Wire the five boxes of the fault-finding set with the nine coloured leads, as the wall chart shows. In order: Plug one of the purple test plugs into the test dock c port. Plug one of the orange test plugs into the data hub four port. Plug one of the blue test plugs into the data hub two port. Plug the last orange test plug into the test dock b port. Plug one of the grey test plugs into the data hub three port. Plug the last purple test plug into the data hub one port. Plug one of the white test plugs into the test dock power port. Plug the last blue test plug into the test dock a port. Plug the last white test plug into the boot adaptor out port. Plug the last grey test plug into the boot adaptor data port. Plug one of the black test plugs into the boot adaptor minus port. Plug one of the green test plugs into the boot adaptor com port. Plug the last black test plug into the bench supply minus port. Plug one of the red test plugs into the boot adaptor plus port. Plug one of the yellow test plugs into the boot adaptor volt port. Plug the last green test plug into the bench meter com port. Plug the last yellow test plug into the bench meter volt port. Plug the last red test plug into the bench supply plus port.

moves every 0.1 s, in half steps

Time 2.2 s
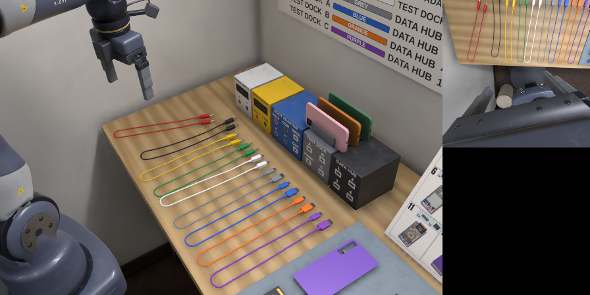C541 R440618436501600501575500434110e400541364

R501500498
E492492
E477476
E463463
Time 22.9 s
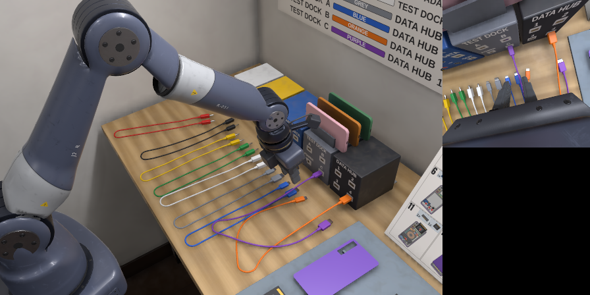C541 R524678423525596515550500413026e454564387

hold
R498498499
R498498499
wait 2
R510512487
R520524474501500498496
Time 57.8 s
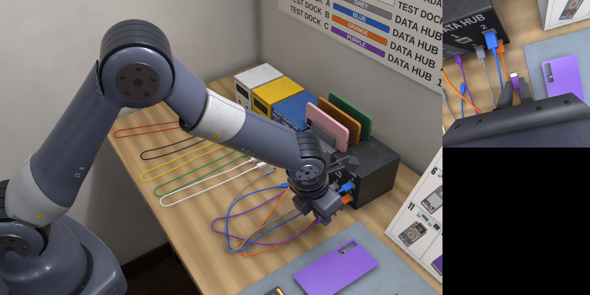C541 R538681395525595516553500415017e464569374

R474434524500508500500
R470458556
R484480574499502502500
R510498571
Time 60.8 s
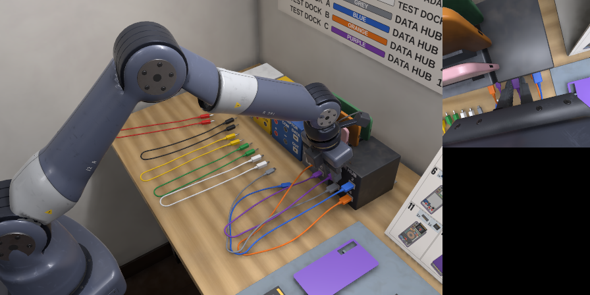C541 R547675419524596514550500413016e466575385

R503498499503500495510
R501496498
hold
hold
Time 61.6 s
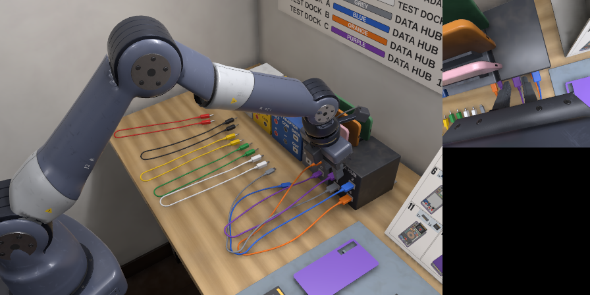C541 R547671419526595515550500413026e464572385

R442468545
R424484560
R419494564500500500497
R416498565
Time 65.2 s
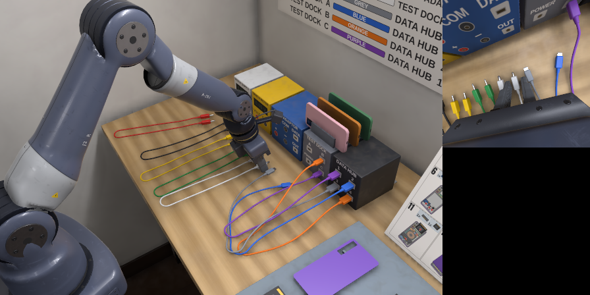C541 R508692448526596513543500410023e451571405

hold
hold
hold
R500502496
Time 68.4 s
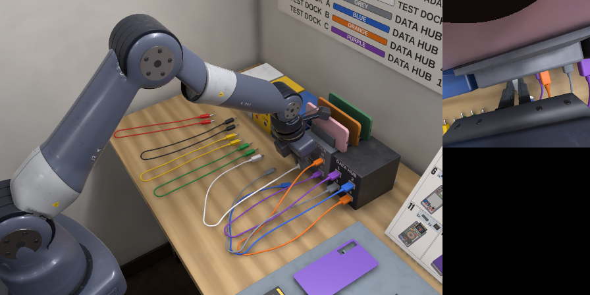C541 R533686440525596515550501413011e462578398

R519498511
R516498509
hold
hold
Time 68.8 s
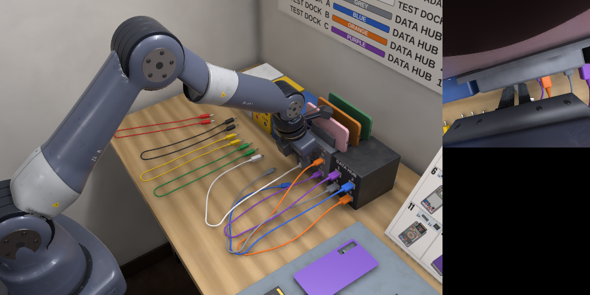C541 R534686441524596515550501413011e463578398

R508498502
R503496499502500497510
R501496498
hold
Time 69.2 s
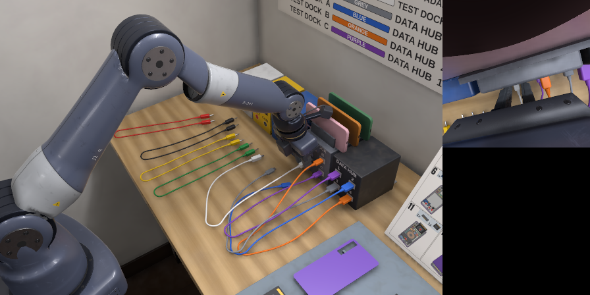C541 R535686441525595516550501413021e463578398

hold
R498494499
R498476499
R497454498
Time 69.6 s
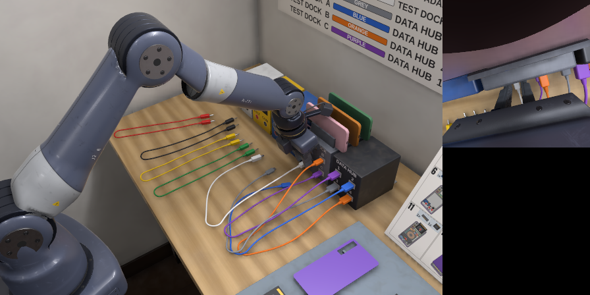C541 R535683441526595516550501413021e462577397

R494428494500502500500
R486414485500510500500
R463432464500528500500
R445462447497544501503
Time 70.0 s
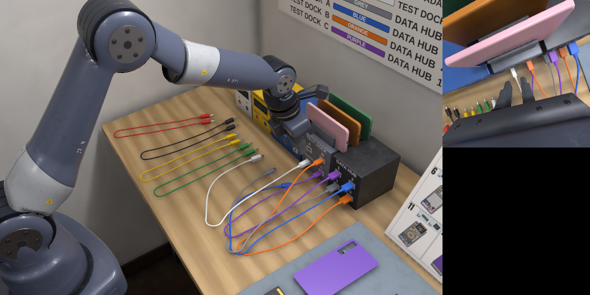C541 R529668436528595512537501407022e454566393

R447504448497542501500
R459536460499532502500
R476544477499518502500
R492536491
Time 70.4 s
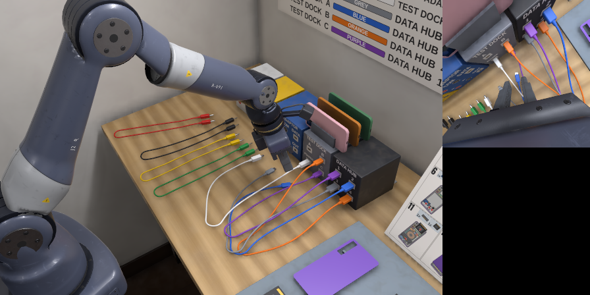C541 R522674429529596505518500402024e450563392

R498520499
hold
hold
hold
hold
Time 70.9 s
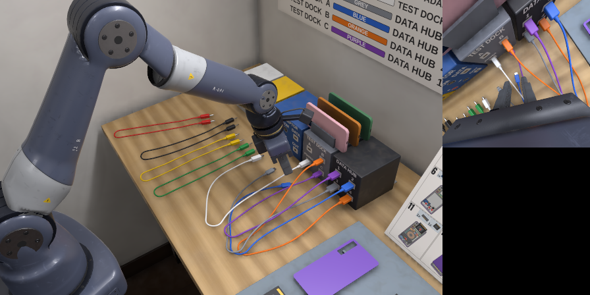C541 R522676429529596505518500402024e451564393

R498518499501504498486
R498540499501508498483
R498548499500508500500
R498542499500506500500
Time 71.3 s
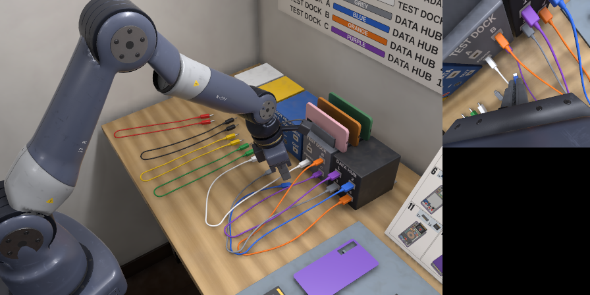C541 R522684429529596504513500401004e454567395

R498536499
R498526499
R498514499
R498502499500500500516
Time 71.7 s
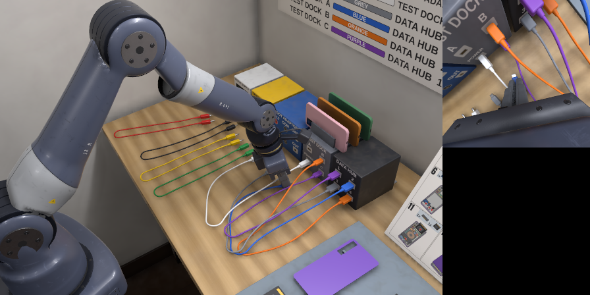C541 R522689429529596504512500401004e457571396

hold
R499498502
hold
hold
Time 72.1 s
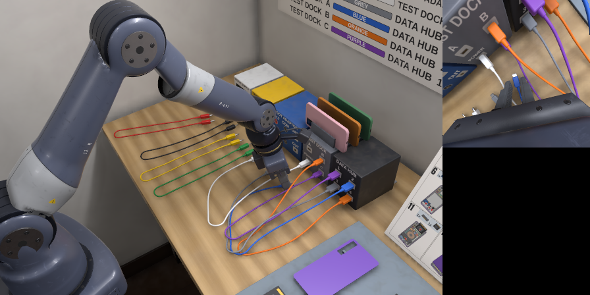C541 R522689429529596504512500401020e457571397

R498506499
R498512499
R498512499
R499508497
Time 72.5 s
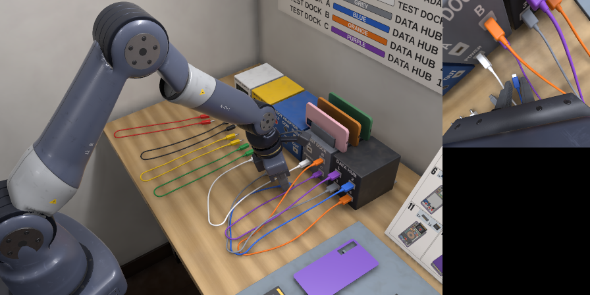C541 R521691429529596504512500401020e457572397

hold
hold
R500500500500500500480
hold
hold
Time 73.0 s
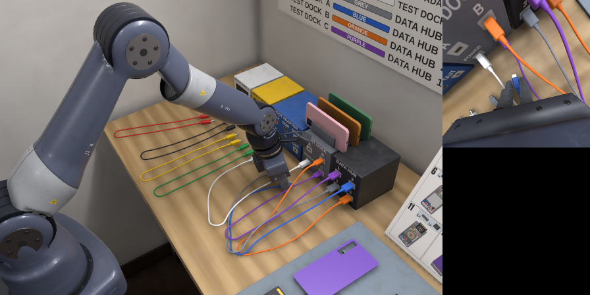C541 R521692429529596504512500401013e458572397

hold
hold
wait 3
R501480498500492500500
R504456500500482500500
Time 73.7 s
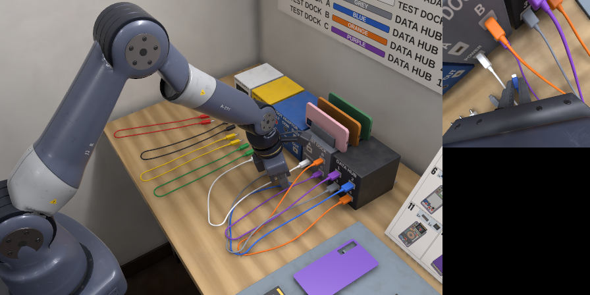C541 R522691429529596504515500401012e457571397

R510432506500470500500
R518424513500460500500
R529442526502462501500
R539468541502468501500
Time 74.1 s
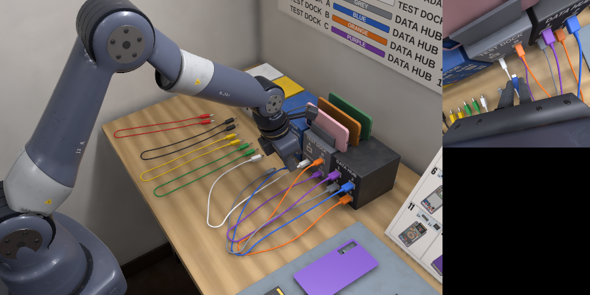C541 R526677432527596511539500408013e454567393

R534490541500476500500
R523498527501486498500
R513498514
hold
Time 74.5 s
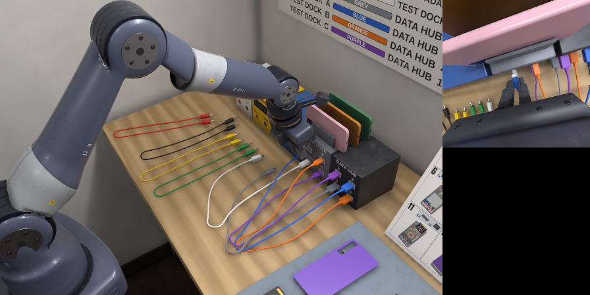C541 R532676439526596515550500413012e457570395

hold
hold
hold
R498500499498500503500
R498500499496500507500
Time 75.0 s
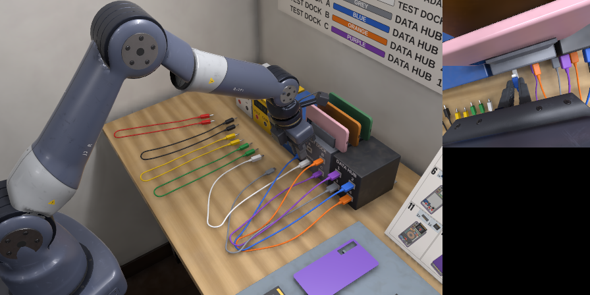C541 R531676439525596514550500413012e458571395

R500498500495500509500
R500498500495500509500
R498500499495498509500
R498500499497498510500
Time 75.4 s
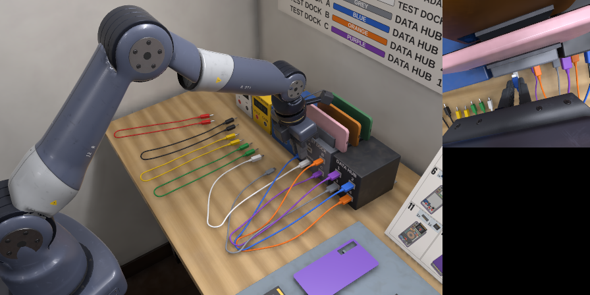C541 R532676439518598510550500414012e459573396

R501498498497500510500
R501498498496500507500
hold
hold
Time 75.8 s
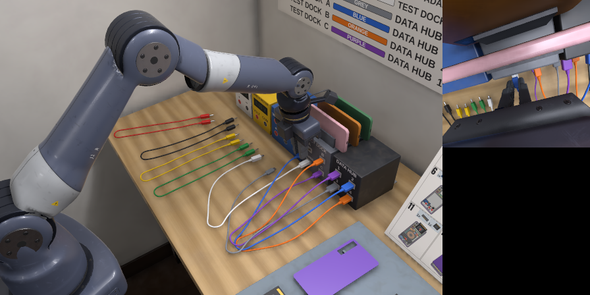C541 R532676439513599508551500414012e461575397

hold
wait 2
R500498500500502500500
R503498502
R505498503
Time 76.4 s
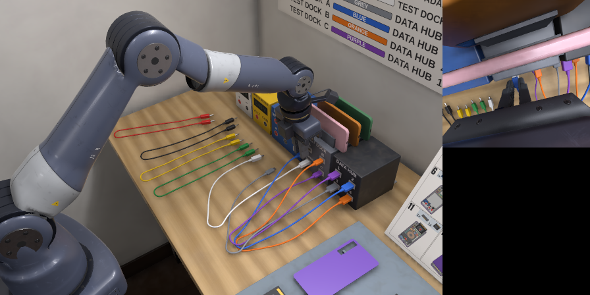C541 R532676440513599508550500413012e461576397

R505498503499500502500
R507498504
R507498504
R509498505
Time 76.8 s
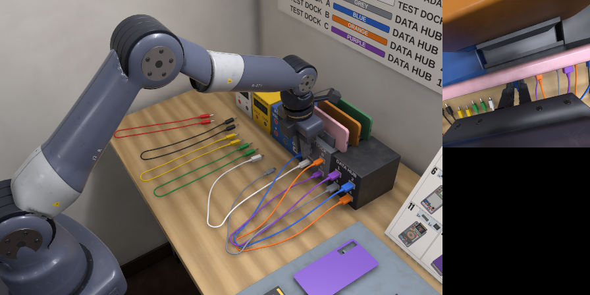C541 R533676440512599507550500413012e462578398

R512498507
R516498509
R519498511
R523498511
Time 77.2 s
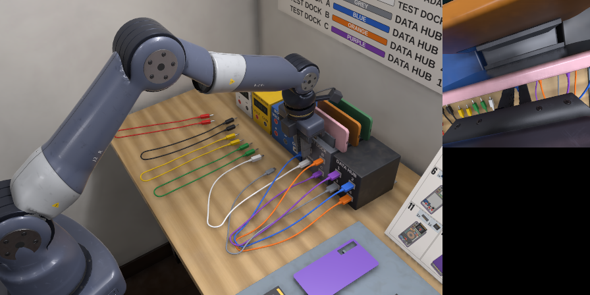C541 R533676440510599505550500413012e463579399

R527498513
R526498515
hold
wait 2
R523498511
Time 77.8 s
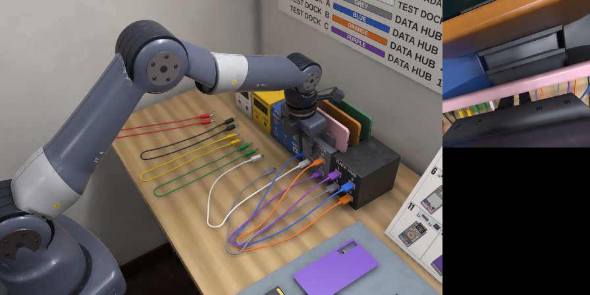C541 R534676441509599505550500413012e464581399

R525498512
R527498513
hold
R502502501500500500500
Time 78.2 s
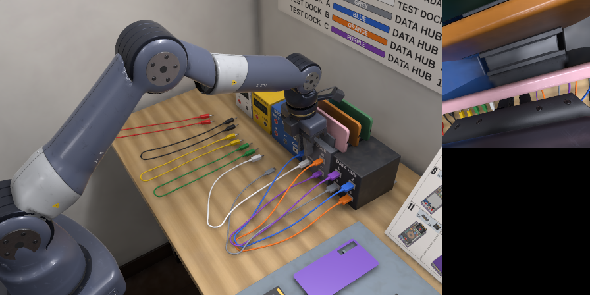C541 R535676441511599506550500413012e464581399

hold
hold
hold
hold
hold
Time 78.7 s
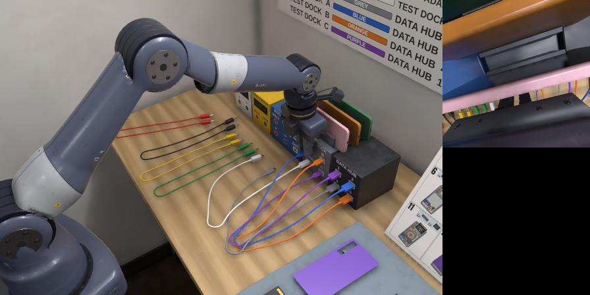C541 R535676441511599507550500413012e464580399

R489500491501500498500
R474500480504500493500
R467502469507500488500
R467506462507500488500
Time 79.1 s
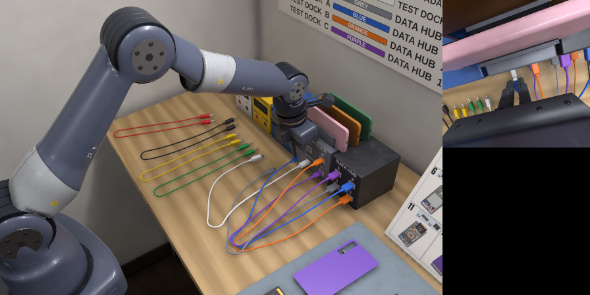C541 R530677437517598510550500413012e460574396

R470516460506498490500
R474524462505498491500
R485536475503500495500
R493542489
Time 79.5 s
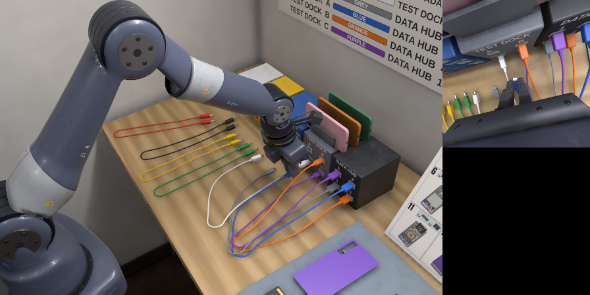C541 R526683430522597513551500414012e458569392

R497538498
R498528499501500498500
R497522498
R497518498500500500510
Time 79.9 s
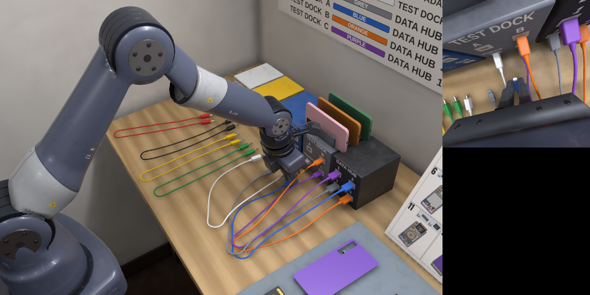C541 R525689430523596513551500414012e460572394

R498510499500500500504
hold
R495500497
R491500495
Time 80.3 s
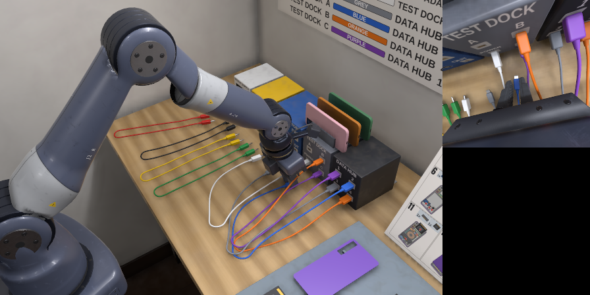C541 R525691430523596513551500414016e461573394

R490500494
R491502495
R496502495
R498504496
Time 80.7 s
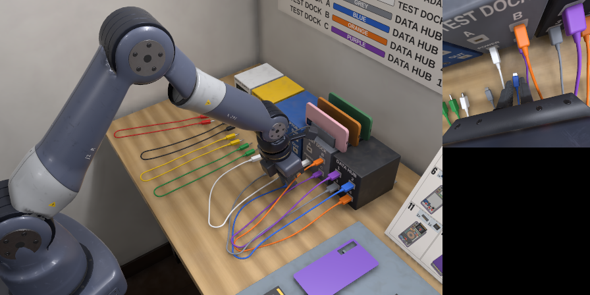C541 R524691429523596513551500414016e460573394

hold
hold
R500498500500500500484
hold
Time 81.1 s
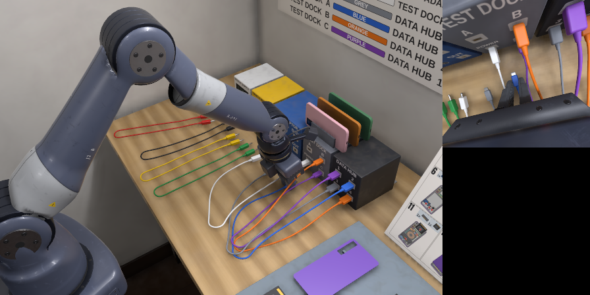C541 R524692429522597513551500414013e460573394

hold
hold
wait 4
R500478500501500498500
R501458503
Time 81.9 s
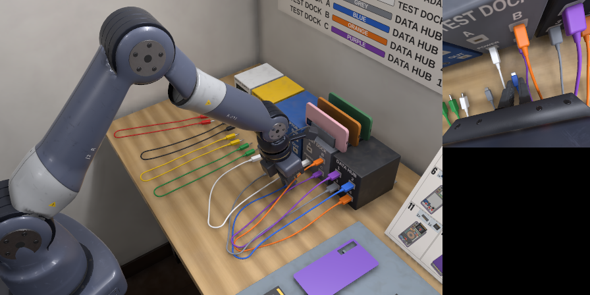C541 R524690429523596514551500414012e460572393

R503444506502502497500
R509438512502502497500
R518446524502500497500
R527460537
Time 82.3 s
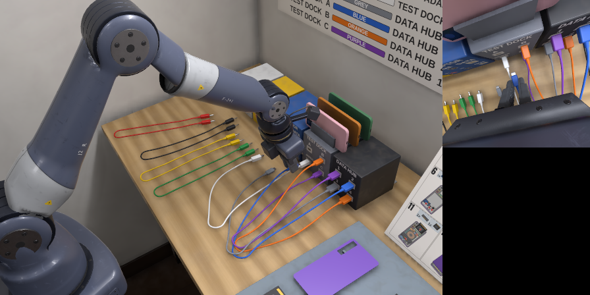C541 R526678433525596515550500413012e455567392

R526480536501500498500
R519492527
R511498513
hold
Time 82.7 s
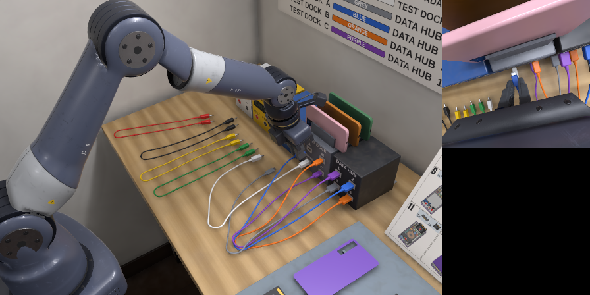C541 R530675439526595515550500413012e457570395

hold
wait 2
R498498499
R500496500
R502496501
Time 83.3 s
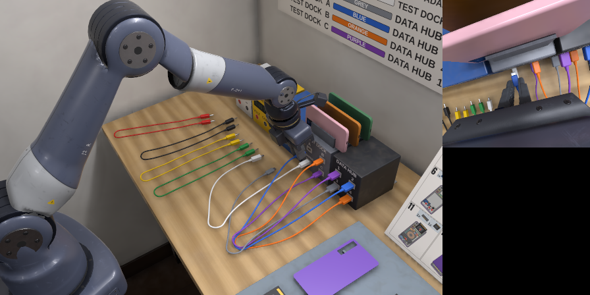C541 R531675439526595515550500413012e457570395

R505498503
R507498504
R507498504
R507498504
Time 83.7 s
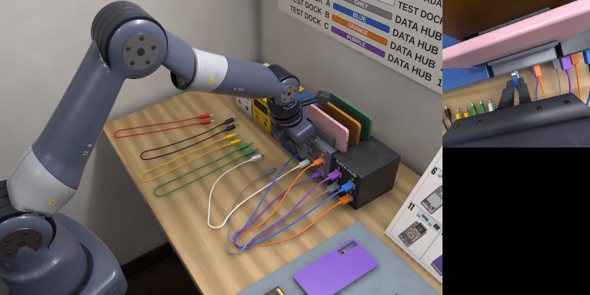C541 R532675440526595515550500413012e458571395

R510496503
R510496503
R513496505
R515498506
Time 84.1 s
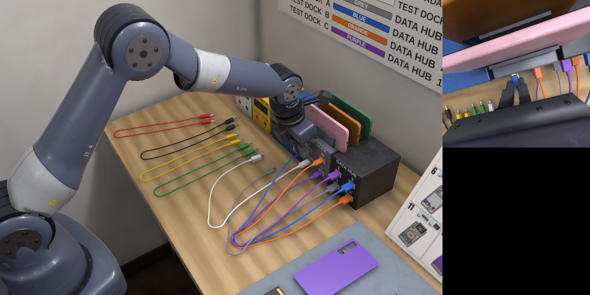C541 R533675440525596514550500413012e459572396

R516498509
R517498510
R514498508
hold
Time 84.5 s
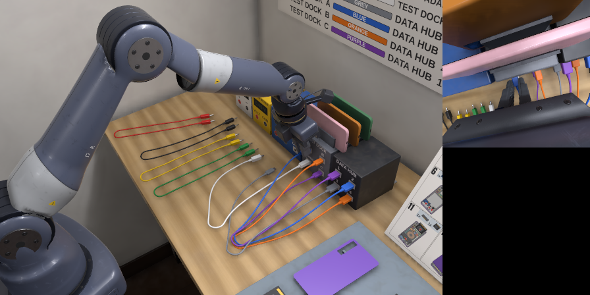C541 R534675441524596514550500413012e459573396

hold
R507498504
R500498500503500495510
R498498499
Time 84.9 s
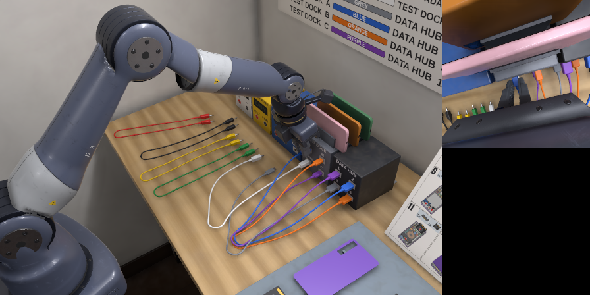C541 R534675441525596514550500413012e459572396

hold
R499498497501500498500
R499494497
R497480498
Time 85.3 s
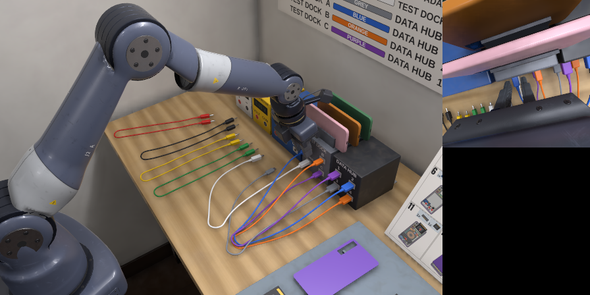C541 R534675441526595515550500413022e458572396

R492464502
R469460514500502500500
R443466527
R423480536500504500500
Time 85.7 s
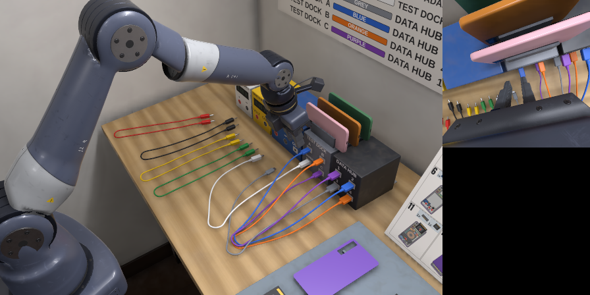C541 R527668444526595515549500413022e452566396

R417494540
R413502542499504502500
R420510539499504502500
R443530527500504500500
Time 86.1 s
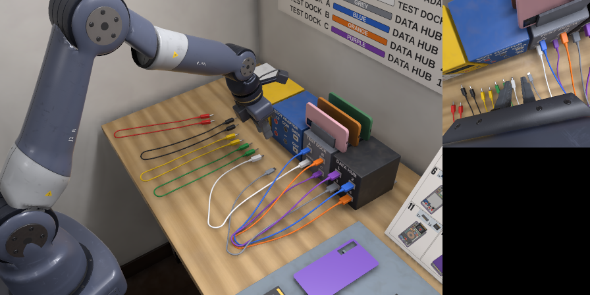C541 R511667452526595514547500412022e443562400

R467546513
R485544505
R496532500
R499516497
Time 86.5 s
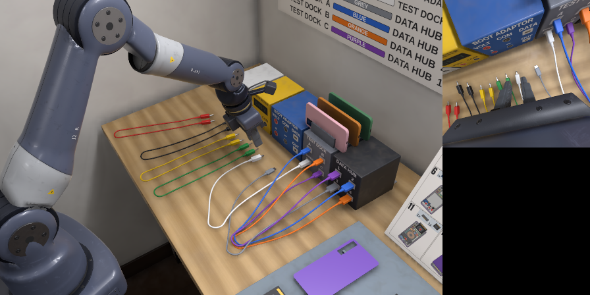C541 R505676455527595514545500411022e444564403

hold
hold
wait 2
R498516499500508500500
R498536499500514500500
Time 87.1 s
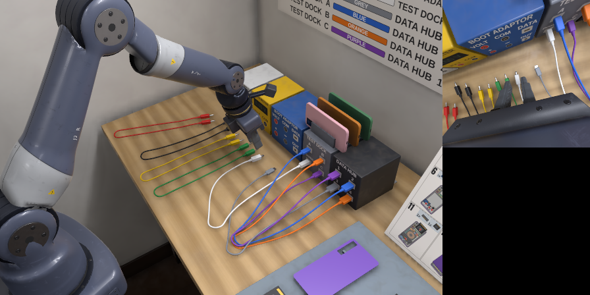C541 R505678455527595514545500411022e445565404

R498546499500512500500
R499542497500506500500
R498534496
R498524499
